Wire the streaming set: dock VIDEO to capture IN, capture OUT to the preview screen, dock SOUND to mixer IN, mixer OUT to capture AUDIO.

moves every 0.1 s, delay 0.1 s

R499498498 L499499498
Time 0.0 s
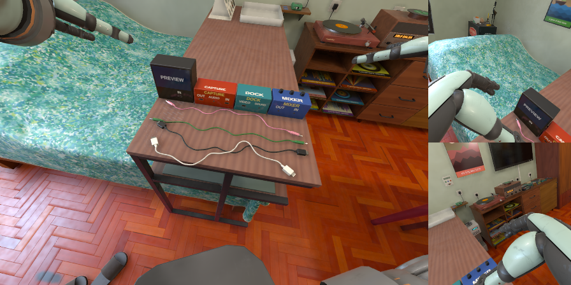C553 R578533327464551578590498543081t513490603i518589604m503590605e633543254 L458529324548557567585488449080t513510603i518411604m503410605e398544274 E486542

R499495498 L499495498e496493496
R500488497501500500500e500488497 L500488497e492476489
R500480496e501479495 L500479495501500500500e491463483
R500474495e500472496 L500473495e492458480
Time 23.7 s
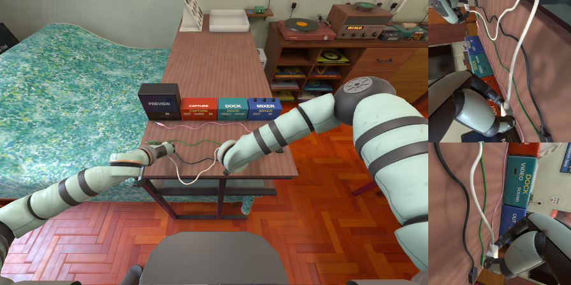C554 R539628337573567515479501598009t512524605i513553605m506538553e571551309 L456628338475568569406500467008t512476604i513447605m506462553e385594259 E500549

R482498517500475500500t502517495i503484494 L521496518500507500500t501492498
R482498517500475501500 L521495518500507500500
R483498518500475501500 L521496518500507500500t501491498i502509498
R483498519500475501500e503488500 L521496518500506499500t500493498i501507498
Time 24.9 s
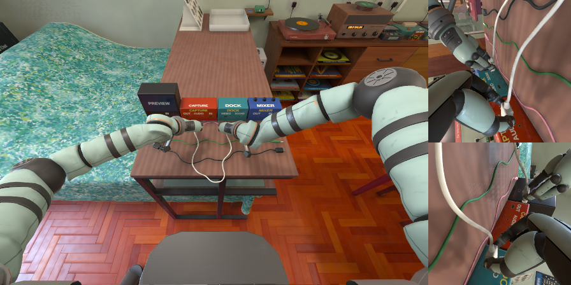C554 R515631364517567572403500523008t512525605i515552605m506538552e577547307 L482625363495568573400500493008t512476604i513447605m506462553e402585287 E500549

R500505504500486501500 L504501506500505500500
R502503502500491500500t503517494 L502499503
R501500501500495500500t503512496i500489496 L500498500500502500500
R500499499t503508498i499493498
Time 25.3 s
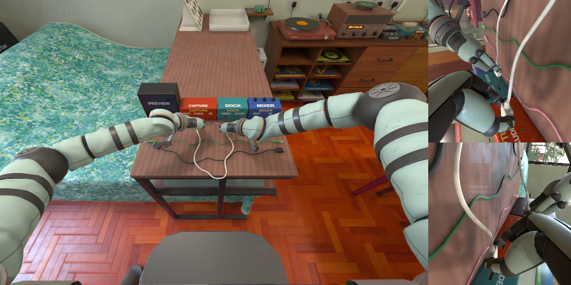C554 R514634367501568574400500502008t512525605i515552605m506538552e582553306 L484626366499568573400500499008t512476604i513447605m506462553e404582291 E500549

hold
Rt501508498m500500501 L500499499
hold
hold
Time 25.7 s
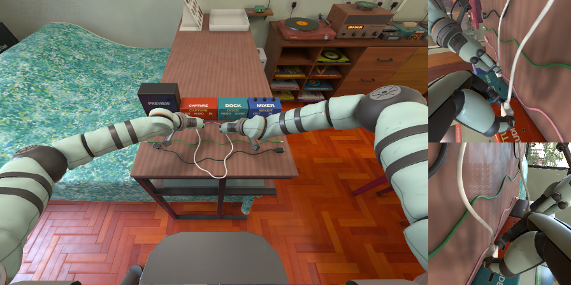C554 R514634367500568574400500500009t514524605i513553606m506538553e583554305 L484626366500568573400500501008t512476604i513447605m506462553e404581291 E500549

R500498504500500499500
R500499510500499497500
R499499512500498497500
R499499512501498497500
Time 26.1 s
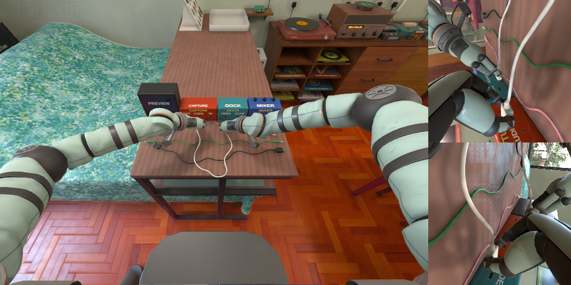C554 R514634370501568573400503499009t514524604i513553606m506538553e581554306 L484626366500568573400500501008t512476604i513447605m506462553e404581291 E500549

R499499512501498497500
R500499511t499508498
R500499506500500499500
hold
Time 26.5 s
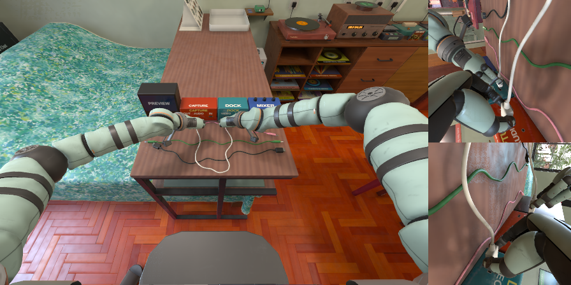C554 R514635376502567574400506497009t513524604i513553606m506538553e578555307 L484626366500568573400500501008t512476604i513447605m506462553e404581291 E500549

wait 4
R500498498
hold
hold
R501498500
